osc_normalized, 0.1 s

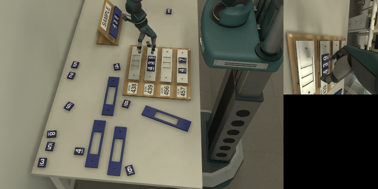R 371 -152 863, 8 62 -78, -83 -40 -40, 38, tips 15 11 124, 15 83 126, 6 44 73. Base. Camera 294 917 1989, 5 -58 -81, -100 -10 0

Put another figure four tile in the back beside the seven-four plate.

[0.050, 0.014, 0.013, 0.016, -0.141, 0.211, 0.21, 0.000, 0.000, 0.000, 0.000, 0.000, 0.000, 0.000, 0.000, 0.000, 0.000, 0.000, 0.000]
